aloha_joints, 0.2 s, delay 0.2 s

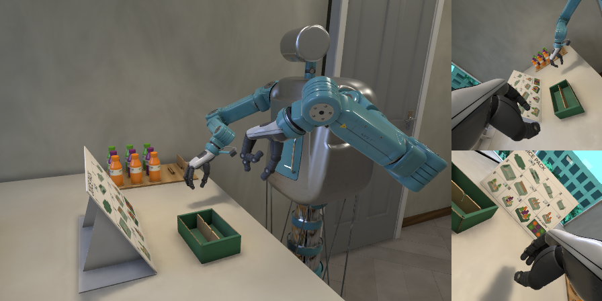R joints 59 43 -83 127 19 -82 77, 428 -130 940, 7 -1 -100, 99 11 7, 25, tips 15 27 124, 21 67 126, 4 67 126. L joints 39 71 -5 98 111 -86 -41, 431 377 1171, 10 -17 -98, -49 85 -20, 17, tips 15 -24 124, 15 -70 125, 6 -43 74. Torso joints 371. Base. Camera 738 991 1408, -34 -90 -27, -94 35 2
[0.680, 1.232, -0.096, 1.704, 1.932, -1.498, -0.708, 0.18, 0.015, -0.024, 0.124, 0.015, -0.070, 0.125, 0.006, -0.043, 0.074, 1.034, 0.755, -1.441, 2.214, 0.334, -1.433, 1.345, 0.26, 0.015, 0.027, 0.124, 0.021, 0.067, 0.126, 0.004, 0.067, 0.126, 0.371, 0.000, 0.000, 0.000]

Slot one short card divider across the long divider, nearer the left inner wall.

[0.681, 1.232, -0.097, 1.704, 1.931, -1.498, -0.708, 0.18, 0.015, -0.024, 0.124, 0.015, -0.070, 0.125, 0.006, -0.044, 0.074, 0.987, 1.146, -1.412, 2.317, 0.368, -1.160, 1.286, 0.26, 0.015, 0.028, 0.125, 0.022, 0.067, 0.126, 0.004, 0.067, 0.126, 0.371, 0.000, 0.000, 0.000]
